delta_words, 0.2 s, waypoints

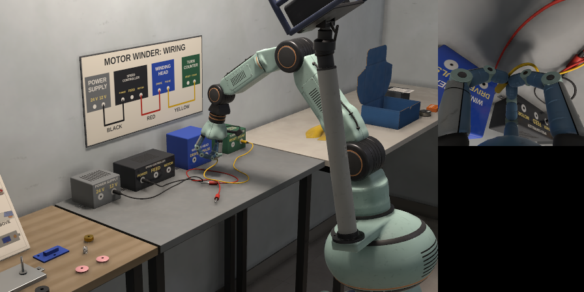R -36 759 2196, -17 98 7, -39 0 -92, 3, tips 0 -13 132, 2 3 131, -9 6 131. Base. Camera 1616, 0 31 95, 100 0 0

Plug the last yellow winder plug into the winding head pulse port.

R right 20 down 14 away 38 cw 8 tipright 1 close 3t500508495i491493491m509493492 B500500500
